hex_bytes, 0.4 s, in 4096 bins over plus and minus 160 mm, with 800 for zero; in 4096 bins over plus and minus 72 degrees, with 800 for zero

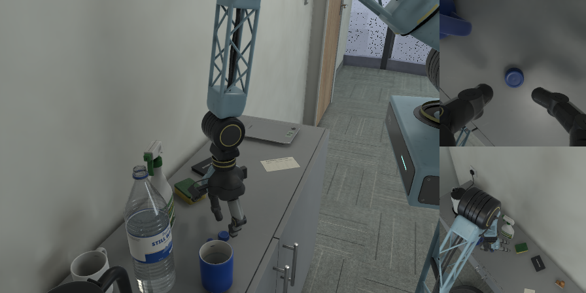R -1 649 775, 1 100 0, -51 0 86, 50, tips 0 -38 176, 30 125 156, 0 35 178, -30 125 157. Camera 706, -1 48 88, 100 3 0

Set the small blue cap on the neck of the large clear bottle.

82080F846800800800B7E8008377FB8007DE8228007A97F18007DC824
